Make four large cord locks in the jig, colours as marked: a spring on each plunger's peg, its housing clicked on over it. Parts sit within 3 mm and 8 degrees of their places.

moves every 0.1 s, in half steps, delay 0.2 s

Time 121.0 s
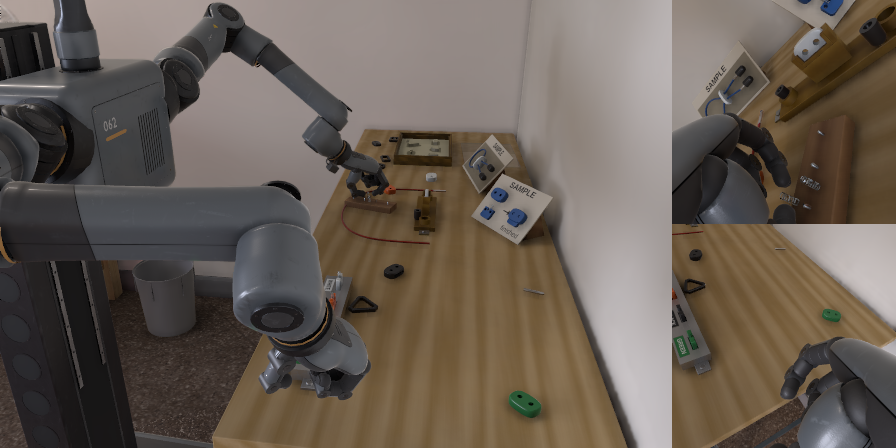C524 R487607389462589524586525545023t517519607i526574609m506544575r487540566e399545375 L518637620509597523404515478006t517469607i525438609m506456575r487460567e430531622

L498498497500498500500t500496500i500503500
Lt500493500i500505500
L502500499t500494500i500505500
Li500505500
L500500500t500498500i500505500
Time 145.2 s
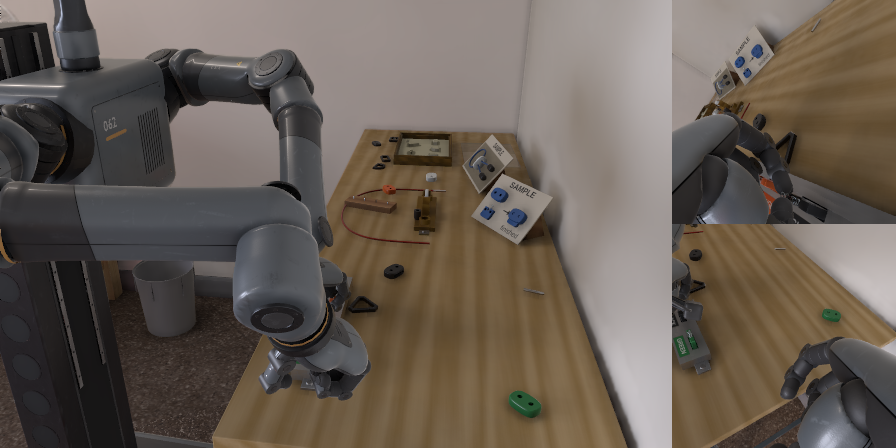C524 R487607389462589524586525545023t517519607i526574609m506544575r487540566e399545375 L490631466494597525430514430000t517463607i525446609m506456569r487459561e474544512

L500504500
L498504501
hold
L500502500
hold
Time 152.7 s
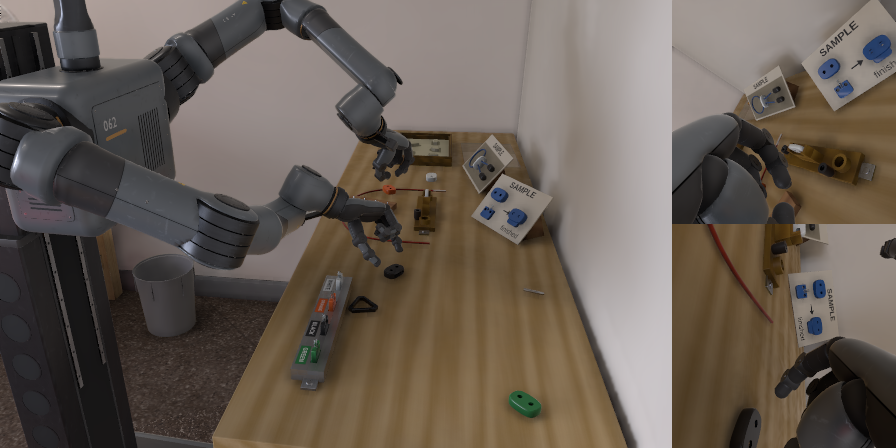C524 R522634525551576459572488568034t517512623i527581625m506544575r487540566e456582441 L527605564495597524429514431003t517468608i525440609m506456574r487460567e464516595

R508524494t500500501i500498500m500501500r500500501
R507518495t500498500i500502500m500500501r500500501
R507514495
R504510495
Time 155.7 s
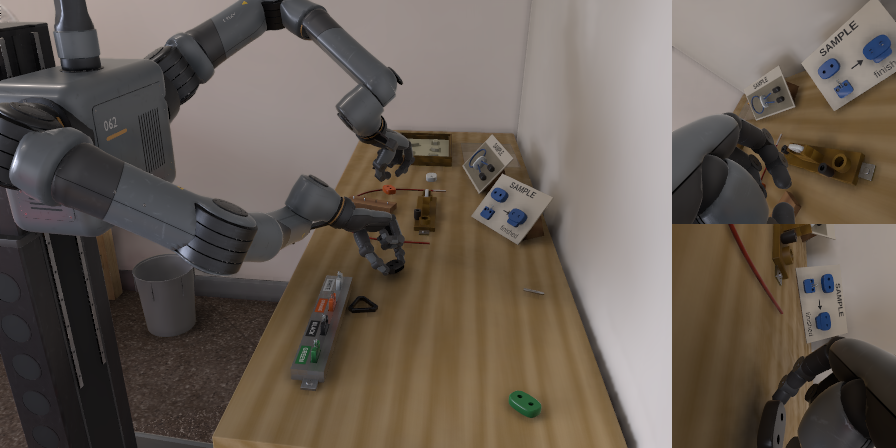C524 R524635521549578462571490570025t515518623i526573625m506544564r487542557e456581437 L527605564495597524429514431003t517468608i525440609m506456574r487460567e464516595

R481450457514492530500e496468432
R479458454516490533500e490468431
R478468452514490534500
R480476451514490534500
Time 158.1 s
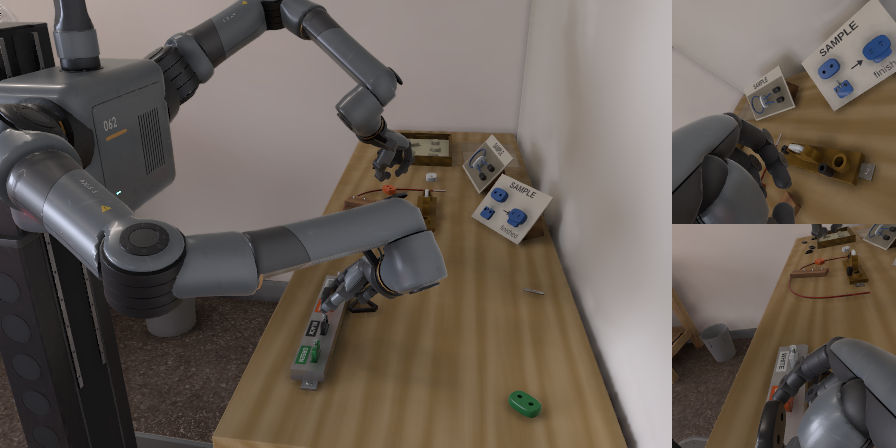C524 R494625465427566516530510595025t515518623i526573625m506545564r486542557e443576403 L527605564495597524429514431003t517468608i525440609m506456574r487460567e464516595

hold
R500500500500500500500
hold
R498502501
R498506501500502500500t504513498i499487497r500501500
R498508501501502502500
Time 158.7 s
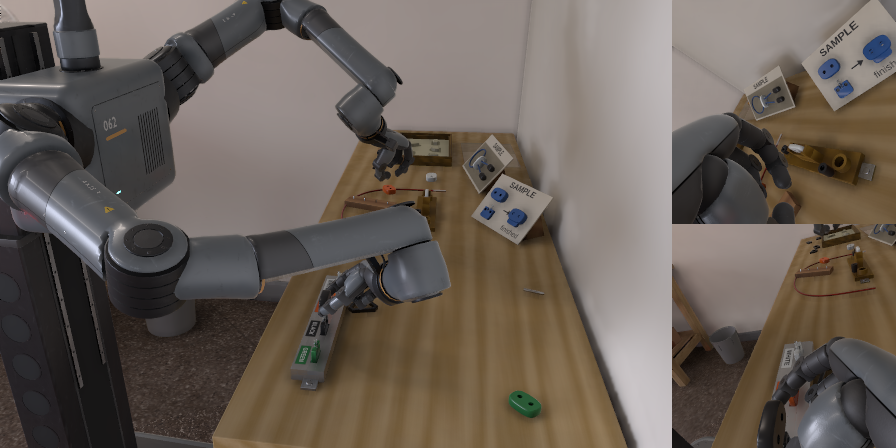C524 R494625465425564516529510595025t515518623i526573625m506545564r486542557e443576404 L527605564495597524429514431003t517468608i525440609m506456574r487460567e464516595

R498508501503502500500
R498506501
R500502500500502500500
hold
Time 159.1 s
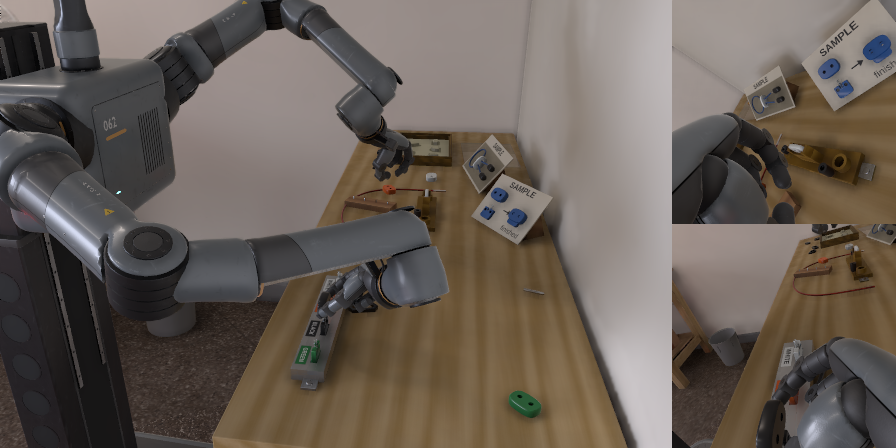C524 R493627465425564518530509595025t516517623i526573625m506545564r486543556e442577403 L527605564495597524429514431003t517468608i525440609m506456574r487460567e464516595

hold
hold
R497504500t501513498
R497506500
R499508498
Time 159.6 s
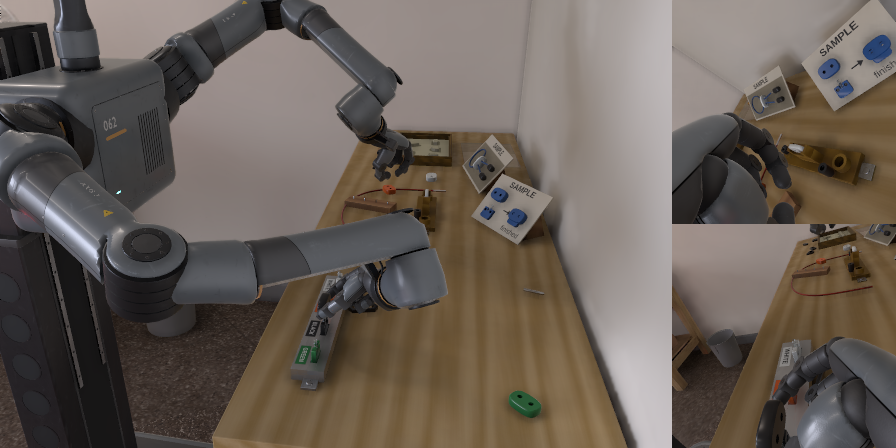C524 R493627465425564518531510595025t516517623i526573625m506545564r486543556e442577403 L527605564495597524429514431003t517468608i525440609m506456574r487460567e464516595

R500510500
R498512501
R498510501
R500510500
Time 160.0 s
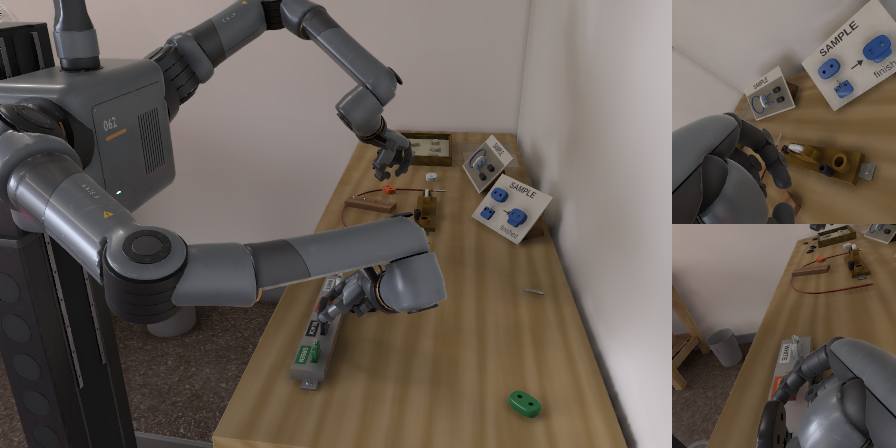C524 R493629465425564518531510595025t515518623i526573625m506545564r486543556e442578404 L527605564495597524429514431003t517468608i525440609m506456574r487460567e464516595

R500510500
R500510500
R500510500
R500512500
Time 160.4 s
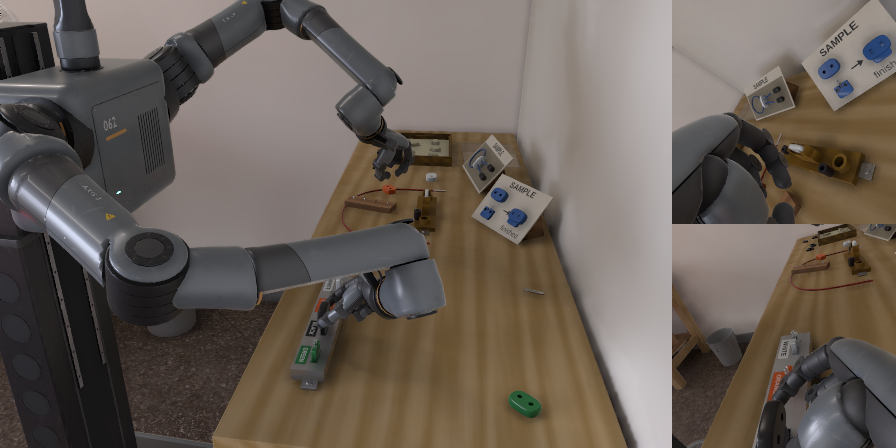C524 R493632465425564518531510595025t515517623i526573625m506545564r486543556e442579405 L527605564495597524429514431003t517468608i525440609m506456574r487460567e464516595

R500510500
R500508500
R500508500
hold
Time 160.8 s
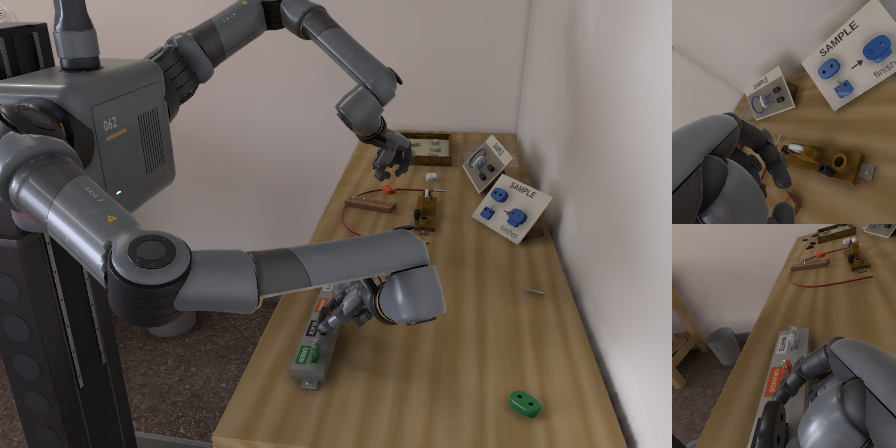C524 R493634465425564518531510595025t515517623i526573625m506545564r486543556e442580405 L527605564495597524429514431003t517468608i525440609m506456574r487460567e464516595

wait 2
Rt501507499i499494499
Rt499500500i500499500
Rt500499500i500501500
Rt500499500i500502500
Rt500498500i500502500
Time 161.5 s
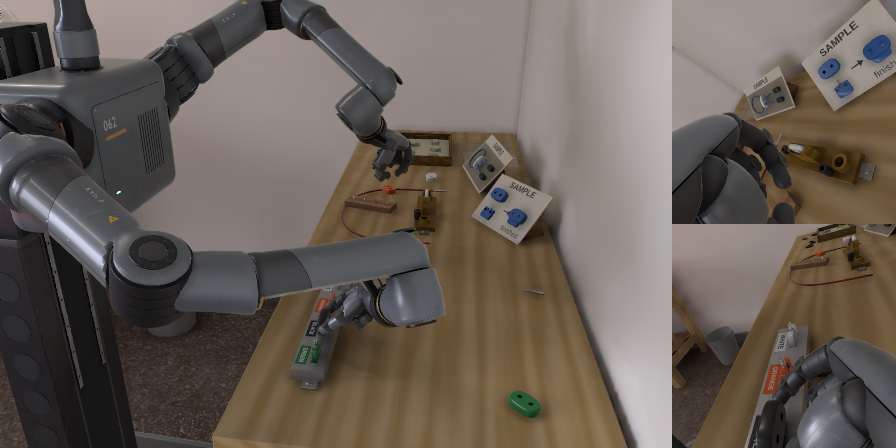C524 R493635465425564518531510595028t515516623i526575625m506545564r486543556e443580406 L527605564495597524429514431003t517468608i525440609m506456574r487460567e464516595

Rt500498500i500502500
Rt500498500i500502500
Rt501499500i500502500m500499503r500499503
R502494499t501497500i500505500m500500506r500498506
R504486499m500500506r500497507
R509474496m500500506r500498506
R516464491500504500500t501499500m500499505r500499504
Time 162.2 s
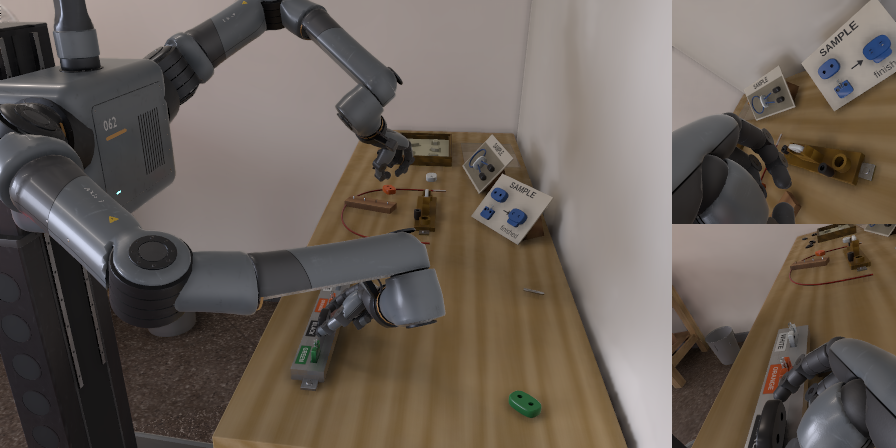C524 R493634465425564518531510595033t516512623i527580625m506544568r487541561e443580406 L527605564495597524429514431003t517468608i525440609m506456574r487460567e464516595

R524462485500514500500m500499504
R528466480498522501500r500500502
R531474475497528500500t500497500i500503500e487480475
R532480472499534498500m500500501e480482468
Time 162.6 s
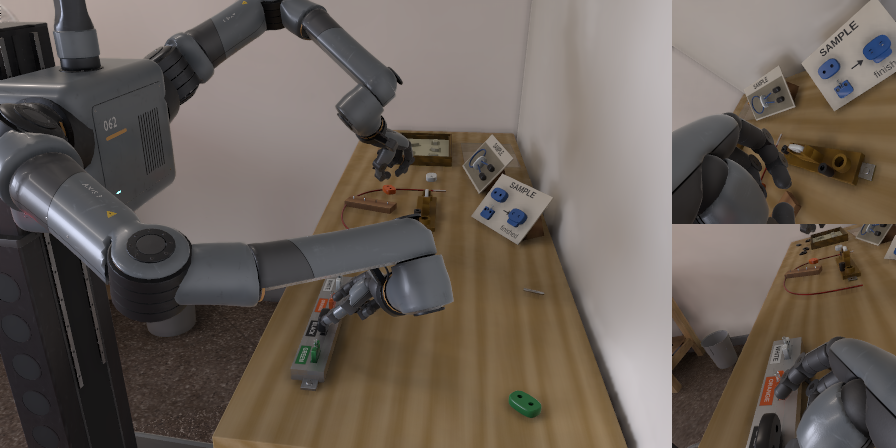C524 R497627463426564523537510592035t517511623i527581625m506544574r487540566e442577403 L527605564495597524429514431003t517468608i525440609m506456574r487460567e464516595

R532486470499538498500
R532488470497538500500
R531490471498538501500
R531492471500538500500
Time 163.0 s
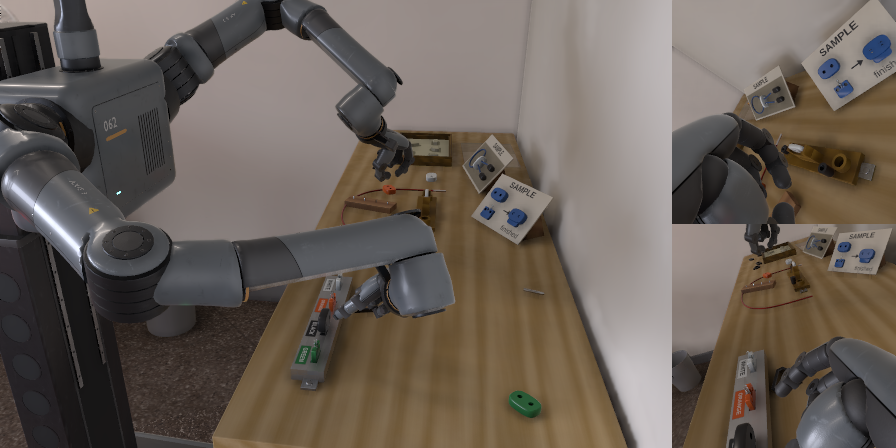C524 R505623457435565540560511579039t517509623i527584625m506543575r487540567e438574397 L527605564495597524429514431003t517468608i525440609m506456574r487460567e464516595

R531492471499538498500
R531494471497538500500
R532496472497538500500
R530496473497538500500e477484477
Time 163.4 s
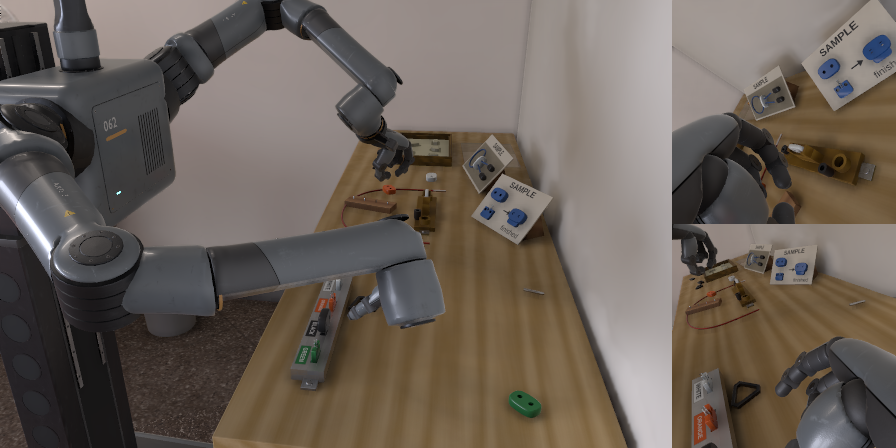C524 R513621451449565556580512559039t517508623i527584625m506543575r487540567e432572391 L527605564495597524429514431003t517468608i525440609m506456574r487460567e464516595

R529498472497538500500
R531498471497538500500
R530500473497538500500
R530500473499538498500
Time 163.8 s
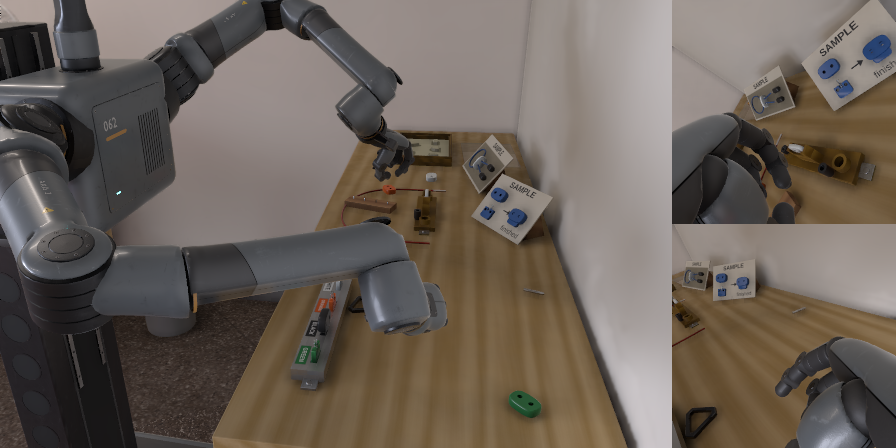C524 R520620445467567567593513533039t517508623i527584625m506543575r487540567e427569387 L527605564495597524429514431003t517468608i525440609m506456574r487460567e464516595

R529498475499538498500
R529500475497538500500
R531500475497538500500
R531502475497538500500e494468492
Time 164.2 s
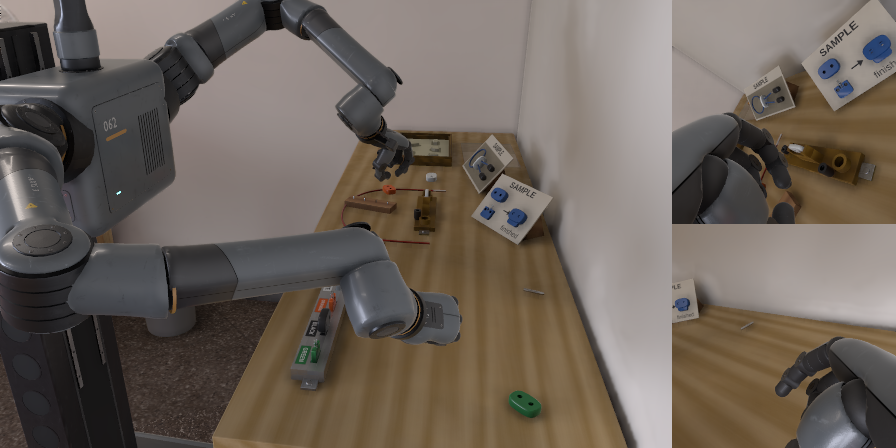C524 R527620440488568572599513505039t517508623i527584625m506543575r487540567e423566384 L527605564495597524429514431003t517468608i525440609m506456574r487460567e464516595

R531502475497540500500
R531502475497540500500
R531502475497538500500
R531504475497538500500
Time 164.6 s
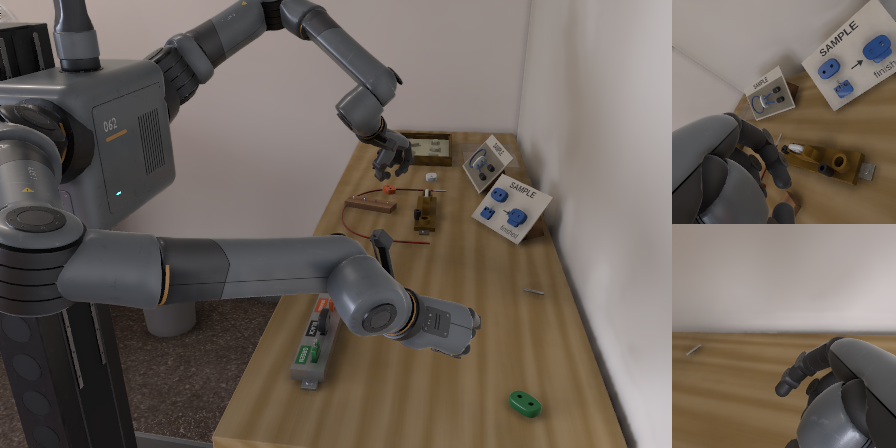C524 R535621434509570571596512476039t517508623i527584625m506543575r487540567e423560383 L527605564495597524429514431003t517468608i525440609m506456574r487460567e464516595

R530508476499540498500
R531512475499540498500
R533514474499540498500
R531518475496540498500
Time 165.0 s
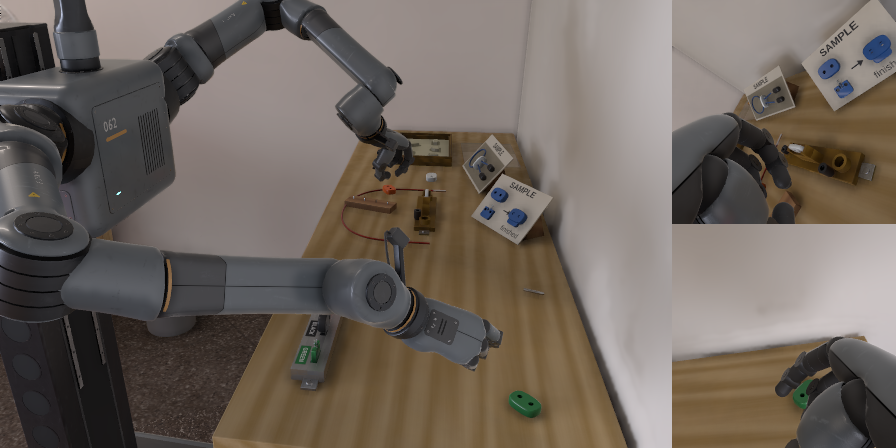C524 R542622429528571565586512450039t517508623i527584625m506543575r487540567e423568384 L527605564495597524429514431003t517468608i525440609m506456574r487460567e464516595

R531524478496540498500
R533530477499540498500
R531534478499538498500
R528534480497534500500
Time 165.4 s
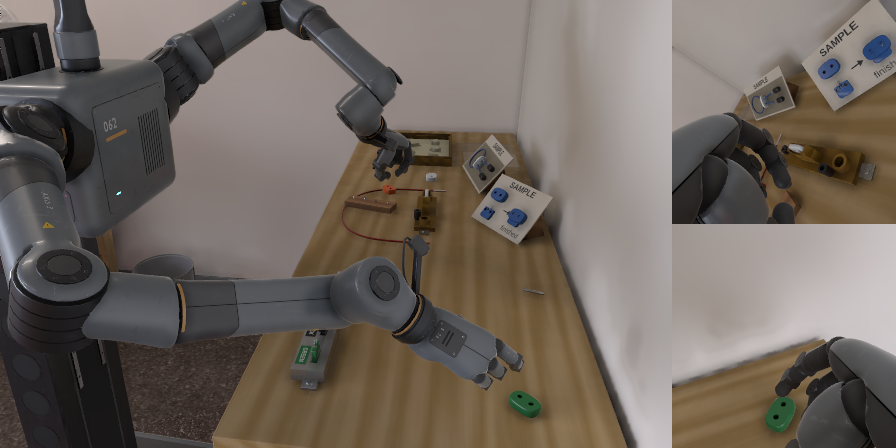C524 R550627424546572552568510427039t517508623i527584625m506543575r487540567e426580390 L527605564495597524429514431003t517468608i525440609m506456574r487460567e464516595

R523530484497528500500
R516520491499520498500
R509512496500510500500
R503504498500504500500
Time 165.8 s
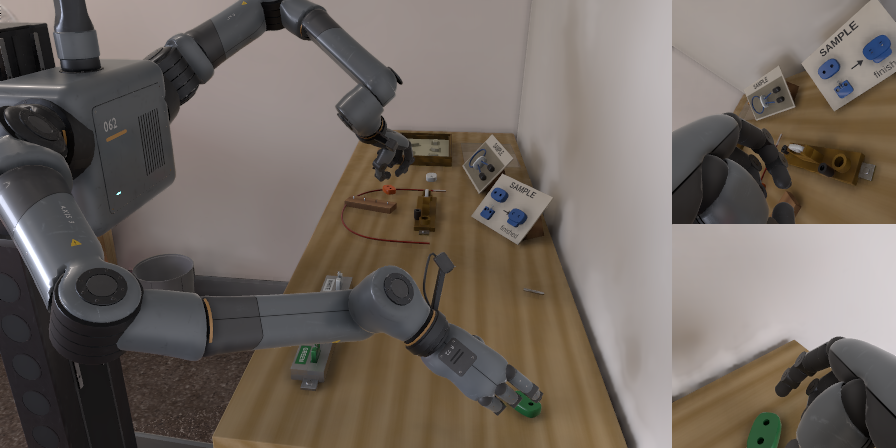C524 R556633419557572539549508413039t517508623i527584625m506543575r487540567e430587397 L527605564495597524429514431003t517468608i525440609m506456574r487460567e464516595

hold
R498500501
hold
R501504502t500502500i500499500
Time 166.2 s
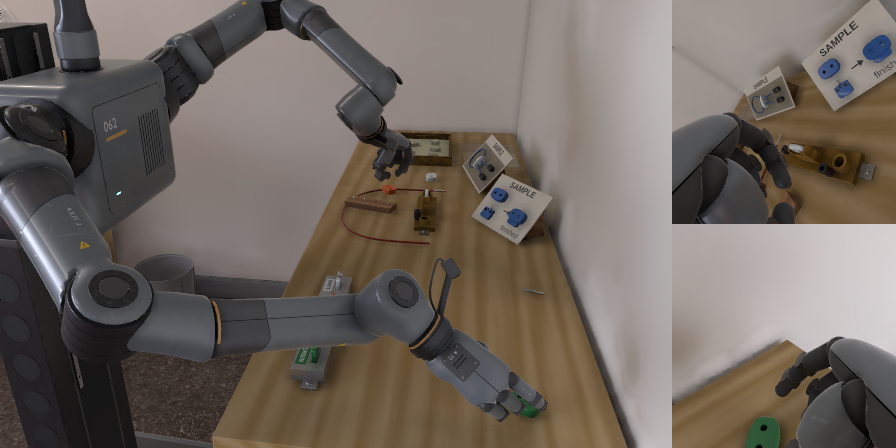C524 R557634419558572537546508412039t517508623i527584625m506543575r487540567e431587398 L527605564495597524429514431003t517468608i525440609m506456574r487460567e464516595

R506512505t501507500i500494500m500500499r500500499
R512520506t500503500i500498500m500501500r500501500
R515526507t500503500i500497500
R513526508t500499500i500500501
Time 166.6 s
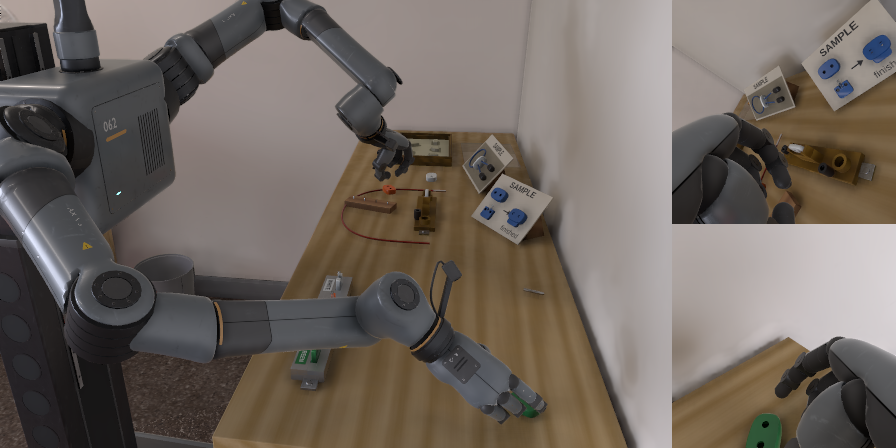C524 R558637420558572538547508412033t517513623i527581625m506544574r487540566e432588400 L527605564495597524429514431003t517468608i525440609m506456574r487460567e464516595

R510522507i500499500
R505516504m500499500r500499500
R503510500
R501506502i500501500
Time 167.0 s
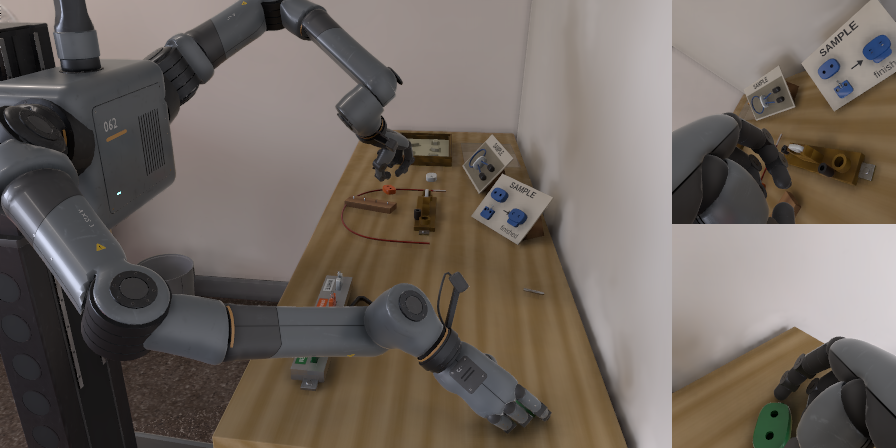C524 R561642421558572538547508412033t517512623i527580625m506544575r487541567e434590404 L527605564495597524429514431003t517468608i525440609m506456574r487460567e464516595

R501504502
Rt499500501
hold
Rt498500501
Rt499505500i500495500
Rt499504500
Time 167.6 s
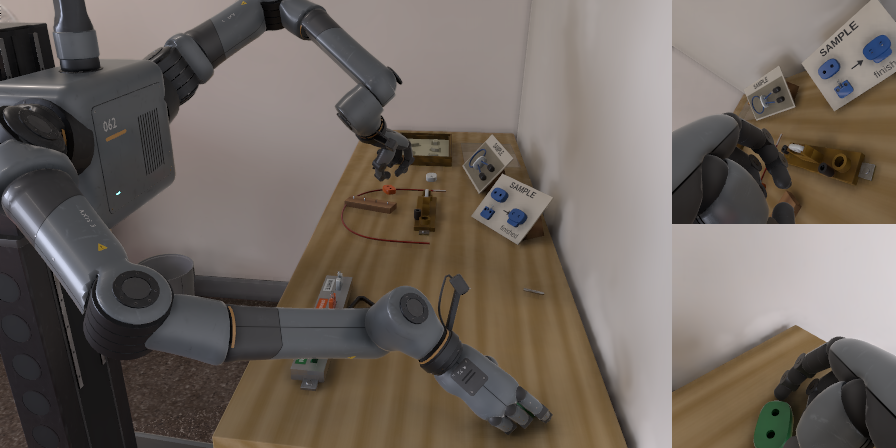C524 R561642421558572538547508412033t518512624i527581625m506543575r487540567e435591404 L527605564495597524429514431003t517468608i525440609m506456574r487460567e464516595

Ri499495500
Rt499504500i499495500
Ri500495500
Rt499504500i500495500
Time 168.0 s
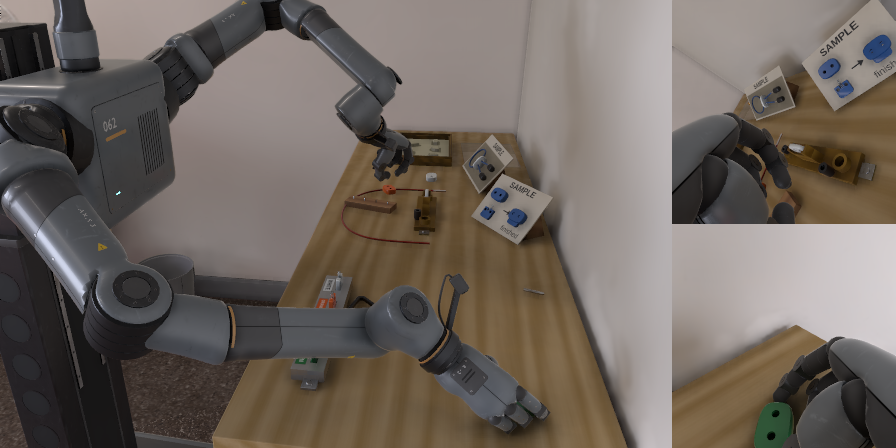C524 R561642421558572538547508412029t518514624i526575625m506543575r487540567e435591404 L527605564495597524429514431003t517468608i525440609m506456574r487460567e464516595

Rt499503499i500497499
Rt499508499i499493499m500500498r500501498
Rt500514498i499489497m500500497r500500497
Rt500515498i499489497m500500497r500500497
Rt500516498i499488497m500500497r500500497
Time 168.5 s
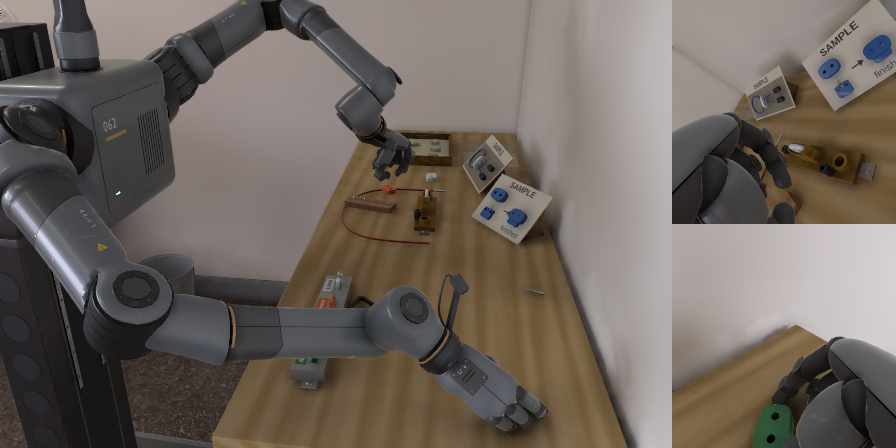C524 R561642421558572538547509412027t518514624i526572625m506543574r487540566e435591404 L527605564495597524429514431003t517468608i525440609m506456574r487460567e464516595

Rm500500497r500500497
Rt500515498m500500497r500500497
Rm500500497r500500497
hold
R499500498498500501500m500500497r500501497
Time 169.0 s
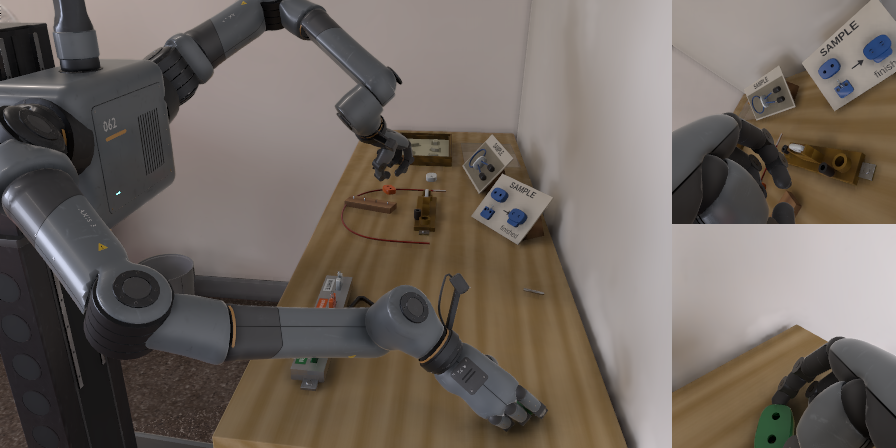C524 R561642422558572538547509412026t517514624i526571624m506544569r487540560e435591404 L527605564495597524429514431003t517468608i525440609m506456574r487460567e464516595

R499490498
R493474500498502504500m500500497
R485454506497504510500t503515498m500501498r500501499e500472480
R475444510494506516500e504462478
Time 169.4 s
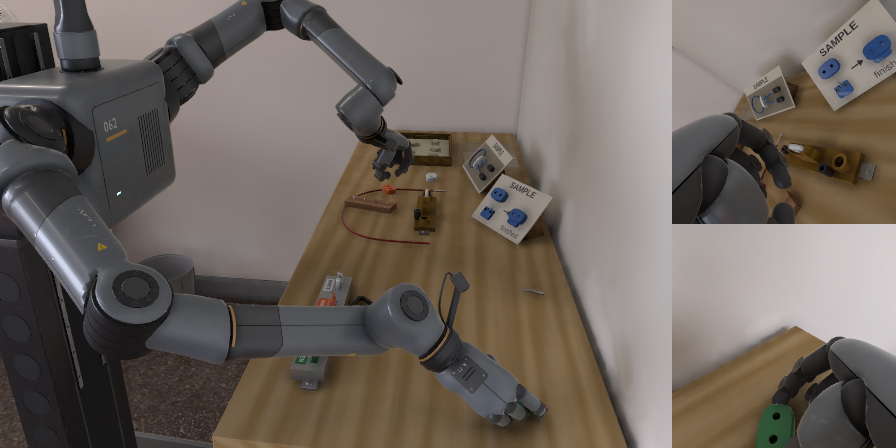C524 R560639421557573537546509412025t515515623i526571625m506544565r487541558e434590403 L527605564495597524429514431003t517468608i525440609m506456574r487460567e464516595

R464440516495510523500e509460481
R455444520495512531500
R451450520493512535500
R449460522493512535500
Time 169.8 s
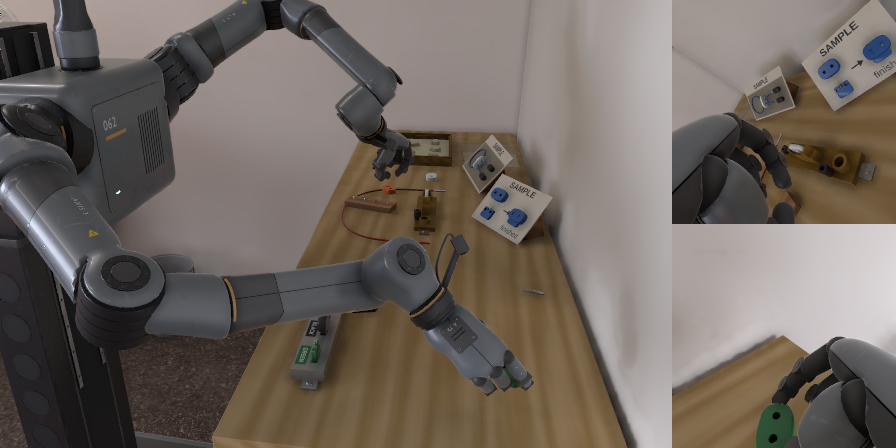C524 R553628424547583530538512408026t516515623i526571625m506545564r487542557e436582399 L527605564495597524429514431003t517468608i525440609m506456574r487460567e464516595

R449472522493514535500
R449480522491514536500
R450486523491512536500
R452490522493512535500e526482519
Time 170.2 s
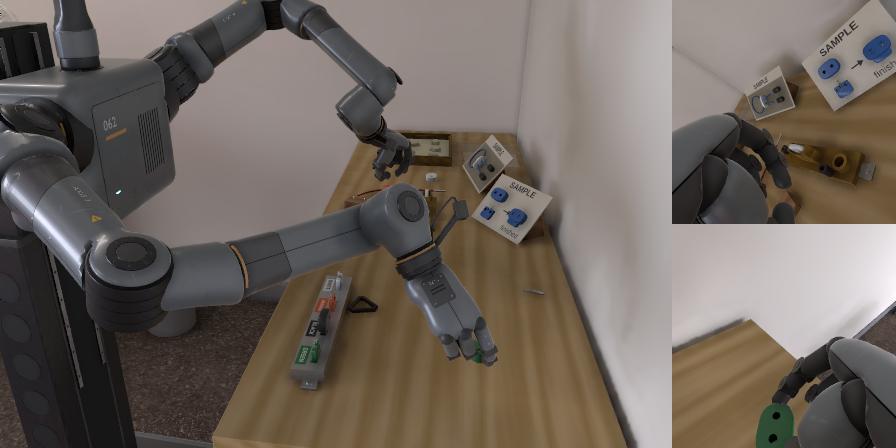C524 R541621428528594521525514404026t516515623i526571625m506545564r487542557e440577401 L527605564495597524429514431003t517468608i525440609m506456574r487460567e464516595

R451494520493514535500
R451496520493514535500
R451498520493514535500e525478521
R451498520491514536500e527466520
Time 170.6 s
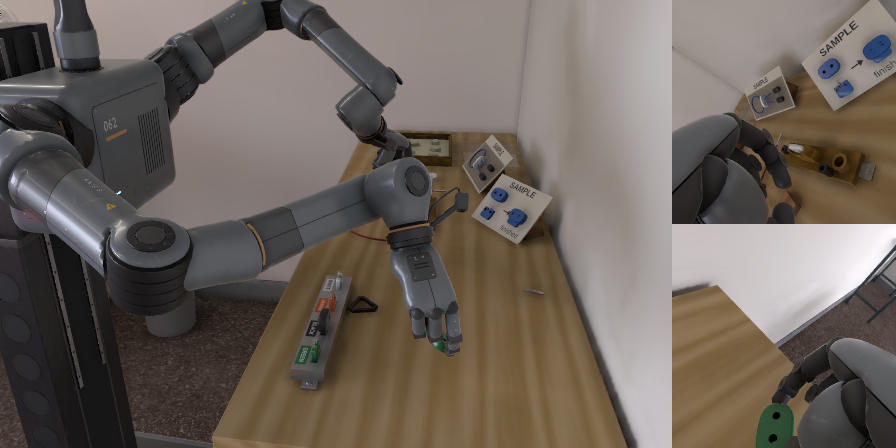C524 R530620432505599514512513402026t516515623i526571625m506545564r487542557e445575405 L527605564495597524429514431003t517468608i525440609m506456574r487460567e464516595

R451498520491512536500t504514498i499487497m500501499r500501499e527452517
R452500522493512535500e528428515
R452502519493514535500e530416521
R451502518493514535500e528420529
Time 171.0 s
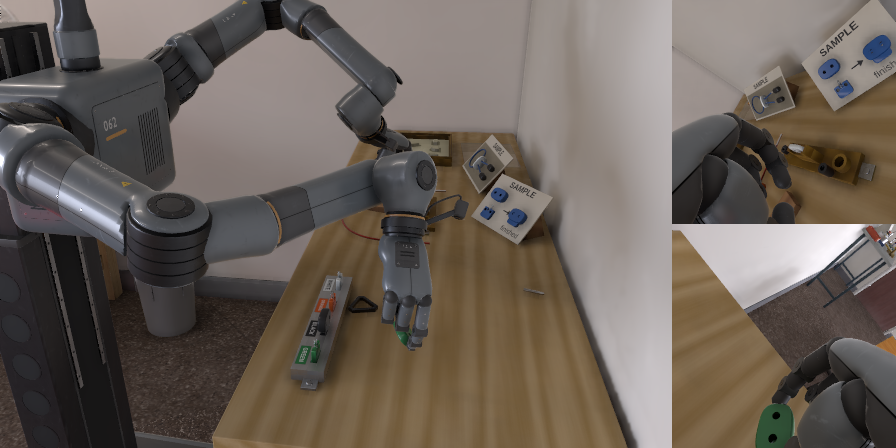C524 R518620436481598508500508400026t517515624i526571625m506545563r486543556e450564408 L527605564495597524429514431003t517468608i525440609m506456574r487460567e464516595

R451504518493514535500e527434537
R451506518493514535500e525444546 Le500500500
R451508520493514535500e526454553
R451508520493514535500e521458556
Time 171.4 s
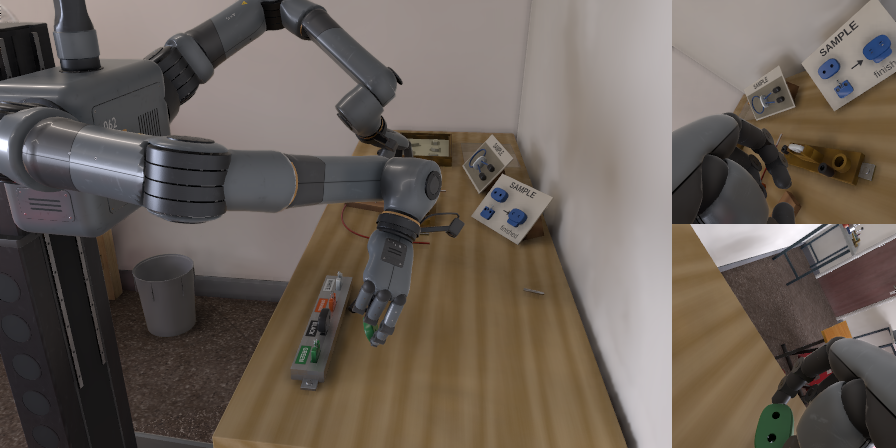C524 R506621439458590506488500401027t518515624i526571625m506545563r486543556e456549416 L527605564495597524429514431003t517468608i525440609m506456574r487460567e464516595

R451510518492514533500e520470559
R454512515493512532500e518476563
R457512516494512529500e514484561
R467508512495510523500e511492553
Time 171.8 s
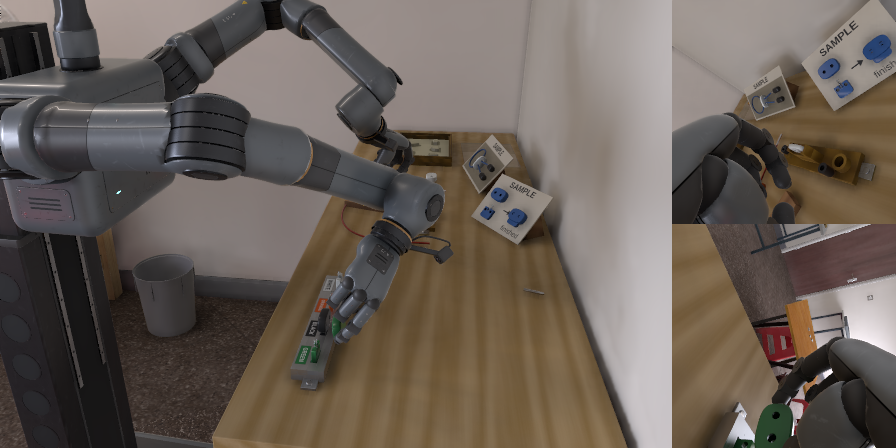C524 R495623443437578506479490403027t518515624i526571625m506545563r486543556e460542428 L527605564495597524429514431003t517468608i525440609m506456574r487460567e464516595

R476506507496506518500e506500535
R486504505497504510500e502498523
hold
hold
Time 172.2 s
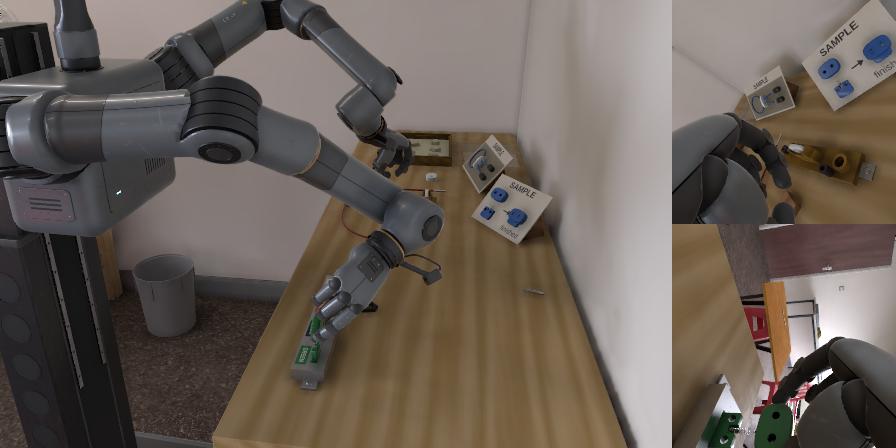C524 R489624445428569507475484405027t518515624i526571625m506545563r486543556e462541437 L527605564495597524429514431003t517468608i525440609m506456574r487460567e464516595

hold
R500502500
R499504498
R500508500500498500500
R500510500
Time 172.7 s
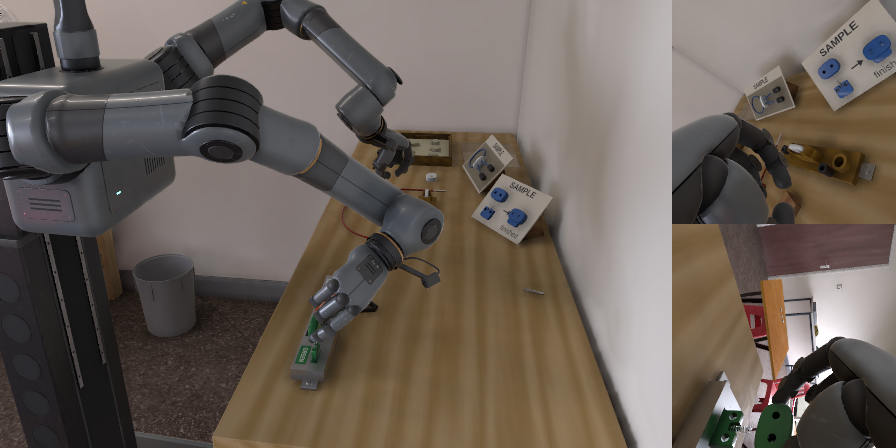C524 R489624445428569507475484405027t518515624i526571625m506545563r486543556e462541437 L527605564495597524429514431003t517468608i525440609m506456574r487460567e464516595

R498512501501498502500
R497512500
R500510500
R500510500
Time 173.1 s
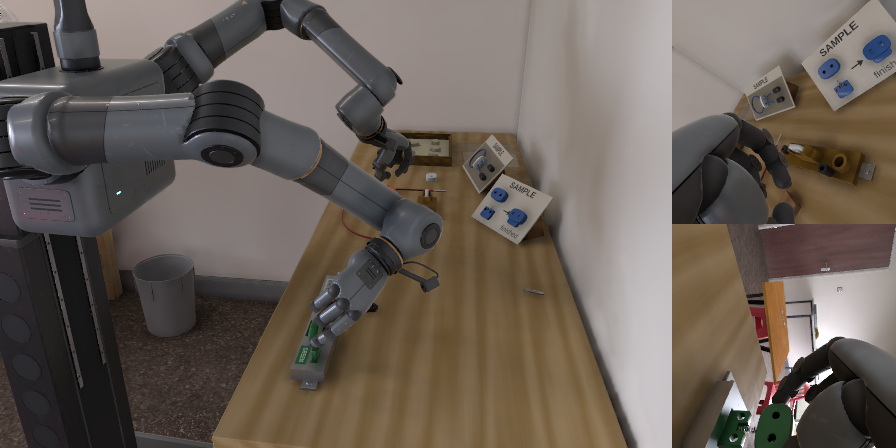C524 R489627445427568507476484404027t518515624i526571625m506545563r486543556e462543438 L527605564495597524429514431003t517468608i525440609m506456574r487460567e464516595

R500510500
R500510500
R500510500
R500512500
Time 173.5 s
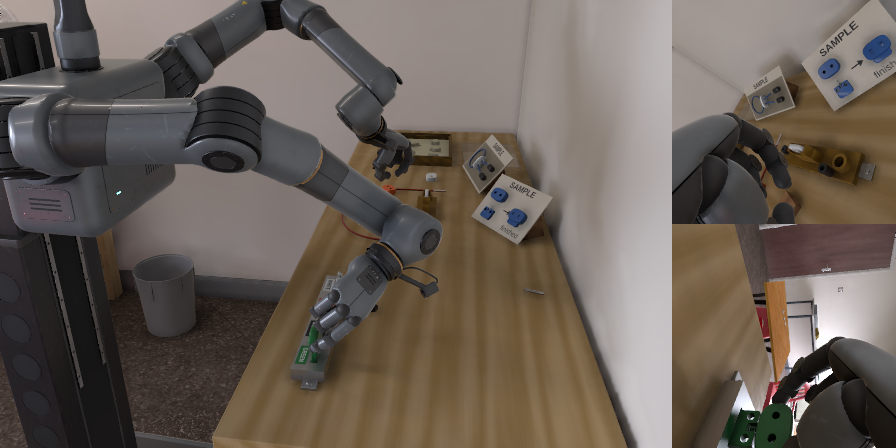C524 R489629445427568507476484404027t518515624i526571625m506545563r486543556e463545438 L527605564495597524429514431003t517468608i525440609m506456574r487460567e464516595

R500512500
R500510500
R499508498t501514498
R499508498
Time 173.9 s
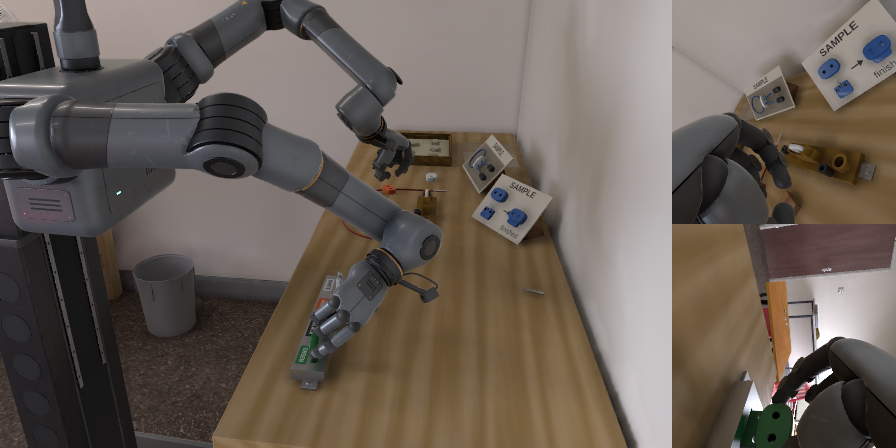C524 R489632445427568506476484404027t518515624i526571625m506545563r486543556e463547439 L527605564495597524429514431003t517468608i525440609m506456574r487460567e464516595

R500506500
Rt502512499i499489498
Rt502508500i499493499
Rt502506500i499494499m500499501r500500501
